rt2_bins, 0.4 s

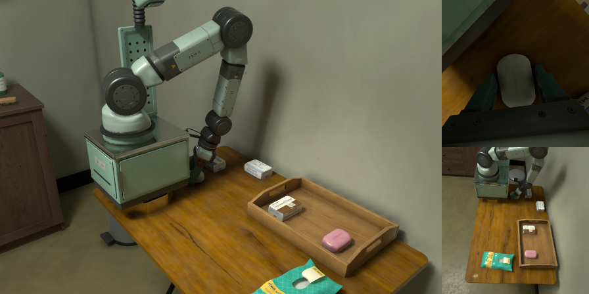R 2 194 23, -24 -37 -90, -84 54 0, 66. Camera 1018 -517 731, -69 58 -43, 64 77 1

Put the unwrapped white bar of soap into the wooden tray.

0 129 128 132 128 128 128 113
